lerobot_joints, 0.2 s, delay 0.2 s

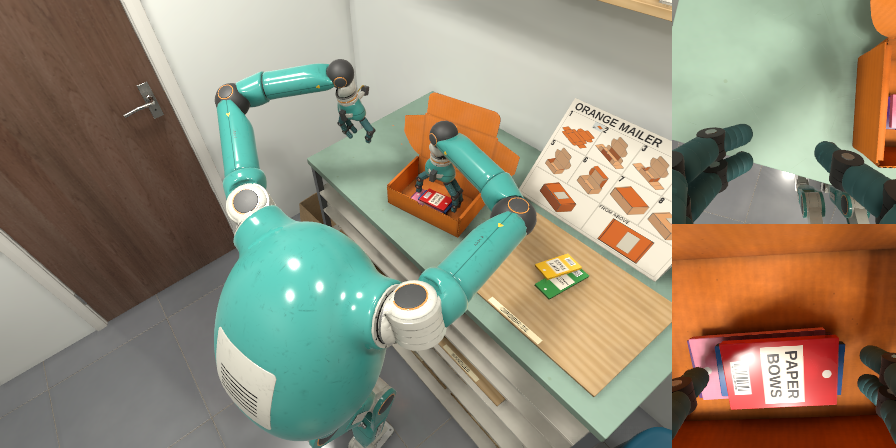R joints 108 35 -68 79 -91 94 -23, 542 -8 43, 0 1 -100, 0 -100 -1, 111, tips 0 -65 146, 12 63 147, -12 63 146. L joints 128 83 -84 107 -77 87 -39, 513 255 187, 21 -1 -98, -2 -100 0, 45, tips 0 31 146, 12 -31 146, -12 -31 147. Torso joints 411. Base. Camera -252 -439 979, 43 50 -75, 65 -75 -12
{"right_j1.pos": 108.1, "right_j2.pos": 34.9, "right_j3.pos": -68.3, "right_j4.pos": 78.8, "right_j5.pos": -91.3, "right_j6.pos": 94.2, "right_j7.pos": -23.1, "right_grip.pos": 88, "right_thumb_x.pos": 0.0, "right_thumb_y.pos": -65.2, "right_thumb_z.pos": 145.7, "right_index_x.pos": 11.5, "right_index_y.pos": 63.4, "right_index_z.pos": 146.7, "right_middle_x.pos": -11.5, "right_middle_y.pos": 63.3, "right_middle_z.pos": 146.4, "left_j1.pos": 128.2, "left_j2.pos": 83.0, "left_j3.pos": -84.4, "left_j4.pos": 107.1, "left_j5.pos": -76.5, "left_j6.pos": 87.1, "left_j7.pos": -39.0, "left_grip.pos": 36, "left_thumb_x.pos": 0.0, "left_thumb_y.pos": 31.4, "left_thumb_z.pos": 145.5, "left_index_x.pos": 11.5, "left_index_y.pos": -30.9, "left_index_z.pos": 146.4, "left_middle_x.pos": -11.5, "left_middle_y.pos": -30.7, "left_middle_z.pos": 146.7, "t1.pos": 410.5, "forward.pos": 0.0, "left.pos": 0.0, "turn_left.pos": 0.0}

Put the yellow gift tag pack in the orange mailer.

{"right_j1.pos": 110.2, "right_j2.pos": 35.4, "right_j3.pos": -67.3, "right_j4.pos": 78.4, "right_j5.pos": -89.7, "right_j6.pos": 96.2, "right_j7.pos": -23.3, "right_grip.pos": 88, "right_thumb_x.pos": 0.0, "right_thumb_y.pos": -64.2, "right_thumb_z.pos": 145.7, "right_index_x.pos": 11.5, "right_index_y.pos": 63.2, "right_index_z.pos": 146.6, "right_middle_x.pos": -11.5, "right_middle_y.pos": 63.7, "right_middle_z.pos": 146.4, "left_j1.pos": 128.2, "left_j2.pos": 83.0, "left_j3.pos": -84.4, "left_j4.pos": 107.1, "left_j5.pos": -76.5, "left_j6.pos": 87.1, "left_j7.pos": -39.0, "left_grip.pos": 36, "left_thumb_x.pos": 0.0, "left_thumb_y.pos": 31.2, "left_thumb_z.pos": 144.9, "left_index_x.pos": 11.5, "left_index_y.pos": -30.9, "left_index_z.pos": 146.4, "left_middle_x.pos": -11.5, "left_middle_y.pos": -30.4, "left_middle_z.pos": 146.7, "t1.pos": 410.5, "forward.pos": 0.0, "left.pos": 0.1, "turn_left.pos": 0.0}
